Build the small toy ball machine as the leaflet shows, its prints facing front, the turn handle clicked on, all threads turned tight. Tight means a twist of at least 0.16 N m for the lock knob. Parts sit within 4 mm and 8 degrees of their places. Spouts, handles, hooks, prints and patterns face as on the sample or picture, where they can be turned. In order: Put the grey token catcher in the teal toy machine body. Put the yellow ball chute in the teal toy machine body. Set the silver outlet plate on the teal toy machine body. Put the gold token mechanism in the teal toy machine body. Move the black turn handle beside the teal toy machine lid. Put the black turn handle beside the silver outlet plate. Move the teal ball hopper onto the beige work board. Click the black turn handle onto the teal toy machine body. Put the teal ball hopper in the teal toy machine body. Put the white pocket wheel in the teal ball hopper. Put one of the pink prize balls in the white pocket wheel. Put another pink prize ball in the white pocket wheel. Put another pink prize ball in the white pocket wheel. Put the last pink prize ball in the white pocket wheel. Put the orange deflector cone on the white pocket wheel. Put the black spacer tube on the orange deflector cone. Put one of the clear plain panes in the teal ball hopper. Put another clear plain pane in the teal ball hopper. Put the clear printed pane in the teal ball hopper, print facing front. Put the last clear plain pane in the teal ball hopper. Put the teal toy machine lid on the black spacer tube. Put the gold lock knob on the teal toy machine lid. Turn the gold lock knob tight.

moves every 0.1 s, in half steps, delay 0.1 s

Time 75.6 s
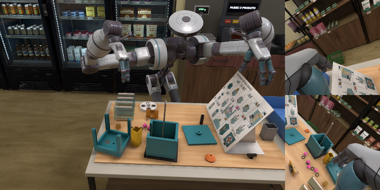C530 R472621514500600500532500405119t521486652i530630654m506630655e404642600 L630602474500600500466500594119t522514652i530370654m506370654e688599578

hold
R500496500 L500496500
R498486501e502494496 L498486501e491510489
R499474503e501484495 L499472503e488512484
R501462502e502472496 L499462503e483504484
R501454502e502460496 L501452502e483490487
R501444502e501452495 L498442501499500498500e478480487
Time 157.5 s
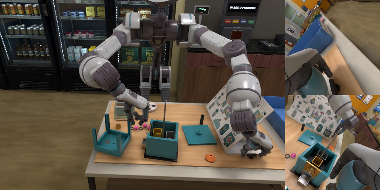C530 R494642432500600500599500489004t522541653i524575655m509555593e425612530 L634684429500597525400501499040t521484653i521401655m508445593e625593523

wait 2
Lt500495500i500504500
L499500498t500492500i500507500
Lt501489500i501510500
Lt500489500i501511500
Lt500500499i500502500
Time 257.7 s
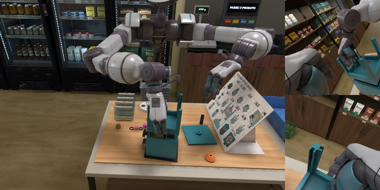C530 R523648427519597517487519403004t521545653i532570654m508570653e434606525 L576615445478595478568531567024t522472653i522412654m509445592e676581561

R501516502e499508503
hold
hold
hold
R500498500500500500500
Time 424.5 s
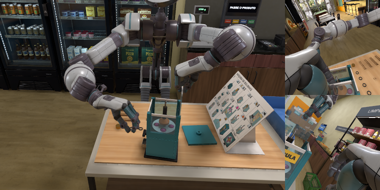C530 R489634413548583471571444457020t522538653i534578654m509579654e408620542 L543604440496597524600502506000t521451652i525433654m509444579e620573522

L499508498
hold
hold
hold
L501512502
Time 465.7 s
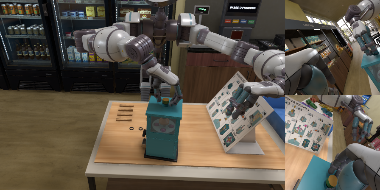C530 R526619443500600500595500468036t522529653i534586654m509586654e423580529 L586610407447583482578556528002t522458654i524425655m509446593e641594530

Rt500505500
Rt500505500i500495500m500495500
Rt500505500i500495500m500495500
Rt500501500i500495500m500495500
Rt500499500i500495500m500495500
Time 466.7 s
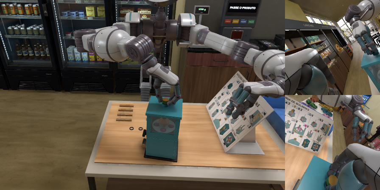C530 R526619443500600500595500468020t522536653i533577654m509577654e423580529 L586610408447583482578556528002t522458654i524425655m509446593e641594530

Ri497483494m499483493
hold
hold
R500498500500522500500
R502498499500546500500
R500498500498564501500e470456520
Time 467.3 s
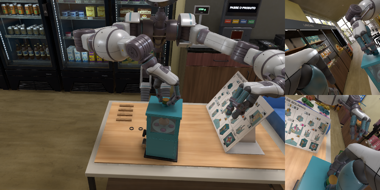C530 R526619443500600501591500459019t522537653i533577654m509577654e422579529 L586610408447583482578556528002t522458654i524425655m509446593e641594530

R500498500498572501500t503532488i498485495m499485493
R500498500498576501500t504531488i498487495
R499500498500576500500t505526491i498489496m499486494e500462507
R499498498500576500500i498490497e514502492
R499498498500570500500t508530489i498488496m498483493e521520485
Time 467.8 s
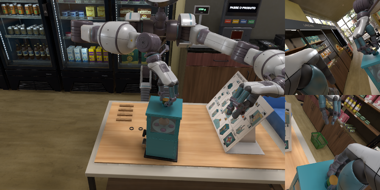C530 R526619443500600500549500413019t518538652i534575654m509579654e418568533 L586610408447583482578556528002t522458654i524425655m509446593e641594530

R499498498498560501500t510533488i498487496m498481492
R499496498498536501500t512534487i497486495
Rt513534487
Rt514534487
hold
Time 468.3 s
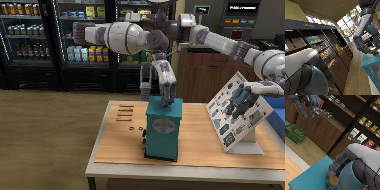C530 R526619443501600499517499401016t515539652i534574654m508577654e422570530 L586610408447583482578556528002t522458654i524425655m509446593e641594530

R496496498501502502500t511526491i497490496m500487494
R496496498501506502500t504509498i499497499m500495498
R496498498500508500500t500499500i500501500m500501500
R496498498500510500500
Rt501500500i500501500
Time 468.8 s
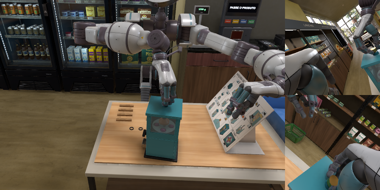C530 R526619443501600499513499401020t514536652i535575654m508578654e423570530 L586610408447583482578556528002t522458654i524425655m509446593e641594530

R497498499501498502500t501500500i500501500m500501500
R497500499501490502500t501498500i500503500m500503500
R497500499502480499500t503495500i499507500m500506500
R498500501502474499500t505495500i499509500m501505500
R500500500502472499500t505497500i499506500
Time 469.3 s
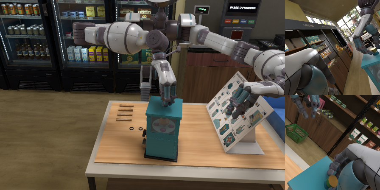C530 R526619443500600500521500402028t516533652i535581654m508582654e422571530 L586610408447583482578556528002t522458654i524425655m509446593e641594530

R500500500500474500500
R500502500500484500500
Rt501501501i500499501
hold
hold
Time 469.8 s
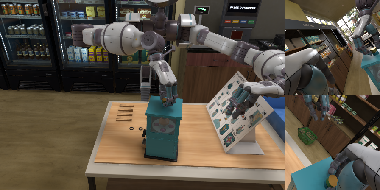C530 R526619443500600500535500406033t520531653i534585655m509584654e420573531 L586610408447583482578556528002t522458654i524425655m509446593e641594530

Rt501501500i500498500m500499500
Rt501505500i500495500m500496500
Rt500506500i500494500
Rt500505500i500494500m500496500
Rt500500499i500493500m500496501
Ri500498499m500496500
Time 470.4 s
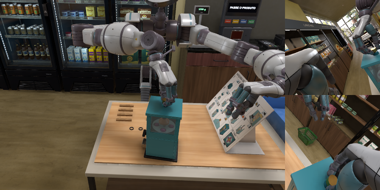C530 R526619443500600500535500406023t521535654i534578655m509579655e420573531 L586610408447583482578556528002t522458654i524425655m509446593e641594530

Rt500499500m500495500
Rt501508498i499494498m500497498
Rt502522494i498488497m500493496
Rt503528491i497485496m499490495
hold
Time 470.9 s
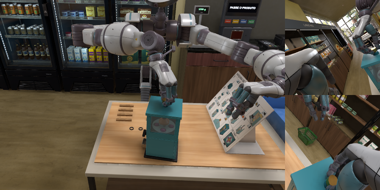C530 R526619443500600500535500406019t521537653i534576655m509577654e420573531 L586610408447583482578556528002t522458654i524425655m509446593e641594530

hold
Ri498485495m500490496
R500498500t503525492
hold
Rt503527491
Rt503530489i496483494m499488495
R500498500500498500500t504533487i496481493m499486494
Rt504535486m499485493
R500498500500510500500t503529490i497483494m500489495e506488499
R500498500500528500500t503526491i497485495m500490496e516478495
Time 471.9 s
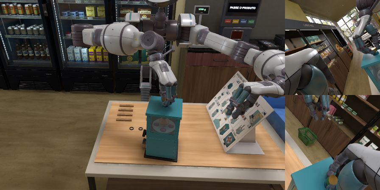C530 R526619443500600500535499406017t521538653i534575655m508576654e420572531 L586610408447583482578556528002t522458654i524425655m509446593e641594530

R502498499501548502500t503525492m500491496
R500498500501566502500i497486495m500491496
R499498498501568502500t507528490i497485494m500488494
R497498499499560503500t511531489i497484494m500485494e548478483
R497498499499542503500t513535487i497483494m499483493
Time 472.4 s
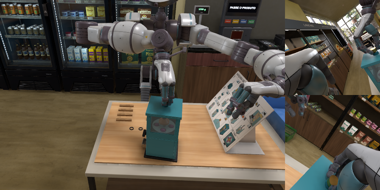C530 R527619443501600500494500400017t514538652i534574654m509577654e427569528 L586610408447583482578556528002t522458654i524425655m509446593e641594530

R496498500501522502500t514535487i496484494
R496498500t515535487m499483492
Rm499483492
hold
R496498500500504500500t509518495i498492497m499491496
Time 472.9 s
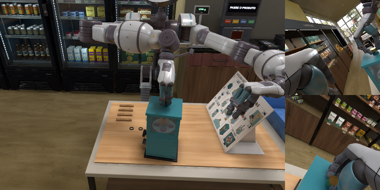C530 R527619443500600500475500403016t513539652i535572654m509577654e431567527 L586610407447583482578556528002t522458654i524425655m509446593e641594530

R496498500500506500500t500501500i500499500m500500501
R496498500501508502500t500499500i500501500m500501500
R496498500501510502500
R496500500501504502500t501500500i499501500m500500499
R497500502502494499500t501500500i499501500m500501500
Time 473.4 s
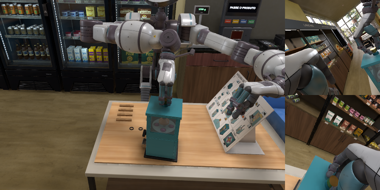C530 R526619443500600499470499405021t512536652i535575655m509579654e433566526 L586610407447583482578556528002t522458654i524425655m509446593e641594530

R498500501502478499500t502496499i499504499m500505500
R498500501500460500500t506494500i500510499m500507500e468504513
R499500503500448500500t508494500i499510499m500505500
R499500503500444500500t506498501i499506500m500501500
R501502502502454499500t503501501i499501501
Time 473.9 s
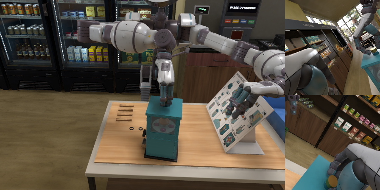C530 R526619443499600500498500400035t519530652i534585654m509585654e425569529 L585610408447583482578556528002t522458654i524425655m509446593e641594530

R502502499501474497500
R502500499i500499500
Ri500499500
R500498500500500500500
Rt501504500i500496500m500497500
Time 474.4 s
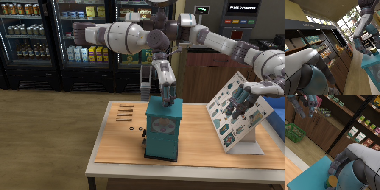C530 R526619443500600500515500401033t521531653i534585655m509584654e423570530 L586610408447583482578556528002t522458654i524425655m509446593e641594530

Rt501505500i500495500m500496500
Rt501505500i500494500m500496500
Rt500504500i500495500m500496500
Rt500499500i500494500m500496500
Ri500499500m500496501
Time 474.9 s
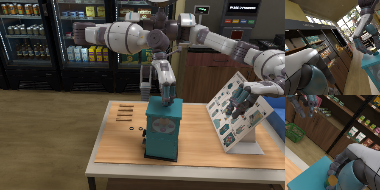C530 R526619443500600500514500401024t521535653i534579655m509580654e423570530 L586610408447583482578556528002t522458654i524425655m509446593e641594530

Rt500502499i500498499m500501500
Rt502517496i499493498m500495498
Rt503529491i498487496m499490495
Rm499489495
Rt503527491i497486495m499489495
Rt503530489i497485494m500488494
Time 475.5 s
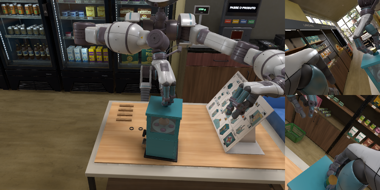C530 R526619443500600500515500401018t521538653i534576654m509576653e423570530 L586610408447583482578556528002t522458654i524425655m509446593e641594530

Rt504534487i497483494m500486494
Rt504535486i497482494
Rm499486494
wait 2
R502500499500518500500e516484495
R502500499500540500500
R501500497501560502500
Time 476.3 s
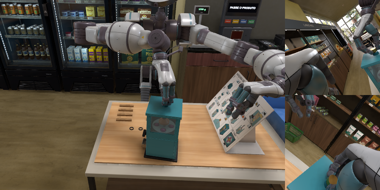C530 R526619443501600500506500400017t520538653i534576655m509576654e423570530 L585610408447583482578556528002t522458654i524425655m509446593e641594530

R499500498501570502500
R499498498501566502500t511535487m499484493e562478479
R497498499501554502500
R494498501501532502500t517534487i497487494m499482492
R494498501
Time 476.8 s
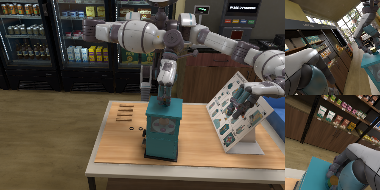C530 R527619443501600499457500410016t511539652i534573654m509579654e436565525 L586610407447583482578556528002t522458654i524425655m509446593e641594530

Rt519535487
hold
Rt520535486i496486495
Rt516527491i497489496m498486494
Rt505509498i499496499m499495498
Rt499500500i500500499m501500500
Rt500499500i500501500m501500500
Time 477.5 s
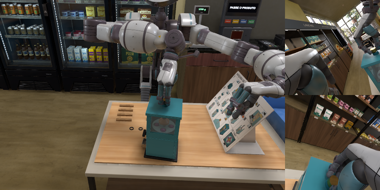C530 R527619443500600499455500411017t512539652i535573654m510579654e437565525 L586610407447583482578556528002t522458654i524425655m509446593e641594530

Rm500501500
Rt501500500i499500500
Rt500498500i499502500m500503500
Rt503493500i499507500m500506500
Rt507492500i499510500m499507500
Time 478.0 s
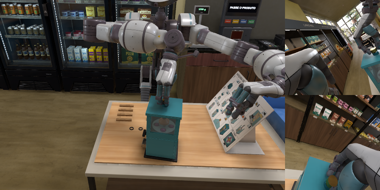C530 R526619443500600500454500411023t512536652i535577654m510581654e437565525 L585610408447583482578556528002t522458654i524425655m509446593e641594530

Rt507495501i499509500m499504500
Rt506499501i499504500m499501500
hold
hold
hold
hold
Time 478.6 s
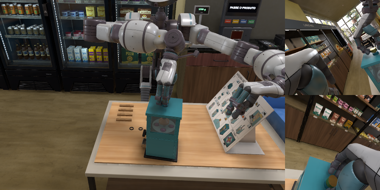C530 R526619443500600500454500411036t521530653i533586654m509586654e437565525 L586610408447583482578556528002t522458654i524425655m509446593e641594530

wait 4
R500492500
R500482500
R500472500
R500470500
R500478500
hold
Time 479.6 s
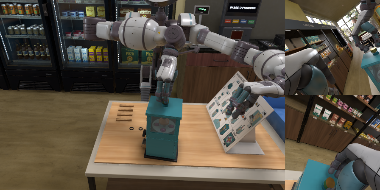C530 R526614443500600500454500411036t521530653i533586654m509586654e437563525 L586610408447583482578556528002t522458654i524425655m509446593e641594530

hold
hold
R494494520500494500500t501498500i500502500m500502500
R484486543500486500500t501495500i500505500m500505500e458486519
R473476563500480500500t500491500i500508500m500508500
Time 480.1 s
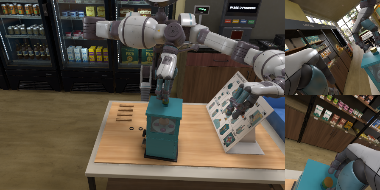C530 R525612445500600500457500410038t521529653i533587654m509587654e436563526 L586610407447583482578556528002t522458654i524425655m509446593e641594530

R468470578500476500500t500490500i500510500m500510500
R462470588502472499500t500492500
R461468594502468499500e415490549
R460468597503468501500e412488556
R464466595503470501500e419488556
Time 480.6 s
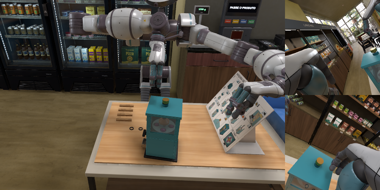C530 R517605467500600499480499402059t521518653i533598654m509598654e417560536 L586610408447583482578556528002t522458654i524425655m509446593e641594530

R466472586503472501500
R471474572502476499500
R478482553502482499500
R485488537503488501500
R493494519503492501500
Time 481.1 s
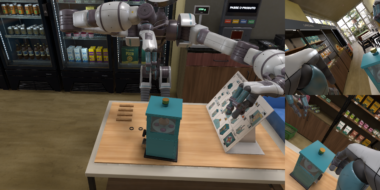C530 R509598485500600498500498400060t521518653i533598654m509598654e400559548 L585610408447583482578556528002t522458654i524425655m509446593e641594530

hold
hold
R500500500
hold
hold
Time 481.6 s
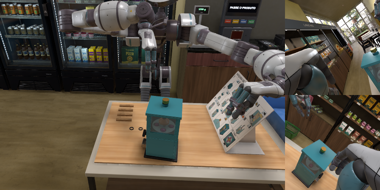C530 R509598487500600500503500400060t521518653i533598654m509598654e398559550 L586610408447583482578556528002t522458654i524425655m509446593e641594530

hold
hold
hold
hold
hold
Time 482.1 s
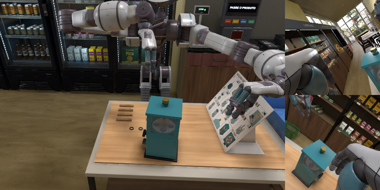C530 R509598487500600500503500400060t521518653i533598654m509598654e398559550 L586610408447583482578556528002t522458654i524425655m509446593e641594530

done
